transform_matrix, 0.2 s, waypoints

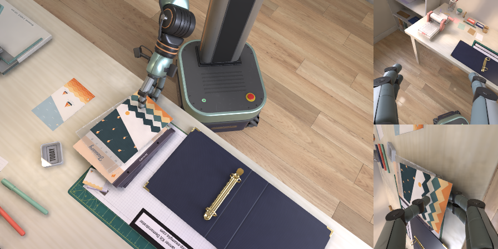R 422 -418 779, 52 -39 -76, -61 45 -65, 23, tips 0 -20 145, 12 20 146, -12 21 146. L 633 247 1048, 63 -27 -73, -25 -96 14, 126, tips 0 75 145, 12 -74 147, -12 -74 147. Camera 847 -443 1552, -40 15 -90, 13 98 11
right matrix: -0.597 -0.607 0.525 0.422 -0.802 0.451 -0.392 -0.418 0.001 -0.655 -0.756 0.779; gripper: 0.023; thumb: 0.000 -0.020 0.145; index: 0.012 0.020 0.146; middle: -0.012 0.021 0.146
left matrix: 0.739 -0.250 0.625 0.633 -0.098 -0.958 -0.268 0.247 0.666 0.137 -0.733 1.048; gripper: 0.126; thumb: 0.000 0.075 0.145; index: 0.012 -0.074 0.147; middle: -0.012 -0.074 0.147

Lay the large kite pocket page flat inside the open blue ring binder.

right matrix: -0.598 -0.606 0.525 0.422 -0.802 0.451 -0.393 -0.418 0.002 -0.655 -0.755 0.780; gripper: 0.018; thumb: 0.000 -0.016 0.144; index: 0.012 0.017 0.145; middle: -0.012 0.017 0.145
left matrix: 0.738 -0.250 0.626 0.633 -0.098 -0.958 -0.268 0.247 0.667 0.137 -0.732 1.048
